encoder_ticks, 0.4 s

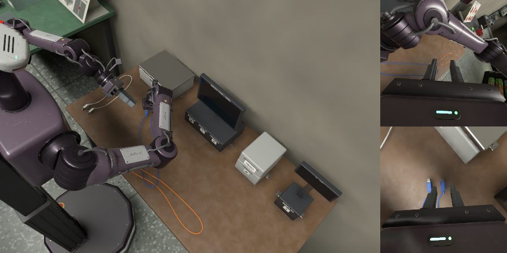R joints 59 15 -76 69 -57 -26 -107, 561 44 866, 24 31 -92, 80 -60 1, 30. L joints 60 59 -68 134 -37 -7 -54, 397 -26 1120, 25 -83 -50, -53 -55 64, 30. Torso joints 806. Base. Camera 37 -641 2069, 41 34 -85, 73 -68 8
2717,2217,1180,2839,1402,1754,835,30,2731,2721,1278,3578,1628,1972,1436,30,806,0,0,2048

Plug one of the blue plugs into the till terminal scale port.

2717,2196,1173,2806,1416,1759,823,30,2731,2721,1278,3578,1628,1972,1436,30,806,0,0,2048
